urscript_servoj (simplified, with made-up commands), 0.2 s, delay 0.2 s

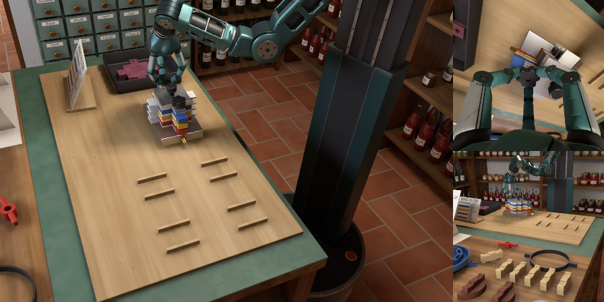R joints 42 29 84 -37 -96 -120, 389 -367 147, 0 0 -100, 38 93 0, 32, tips 0 -25 151, 21 12 152, -20 11 151. Torso joints 792. Base. Camera 1082 557 856, -55 -52 -65, -72 69 6
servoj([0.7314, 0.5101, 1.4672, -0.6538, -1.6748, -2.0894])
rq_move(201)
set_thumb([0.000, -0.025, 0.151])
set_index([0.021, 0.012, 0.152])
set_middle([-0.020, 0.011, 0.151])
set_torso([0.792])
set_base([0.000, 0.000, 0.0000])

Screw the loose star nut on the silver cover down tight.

servoj([0.7218, 0.5771, 1.3467, -0.7257, -1.8235, -1.8208])
rq_move(222)
set_thumb([0.000, -0.018, 0.149])
set_index([0.011, 0.005, 0.147])
set_middle([-0.012, 0.007, 0.147])
set_base([0.000, 0.000, -0.0004])
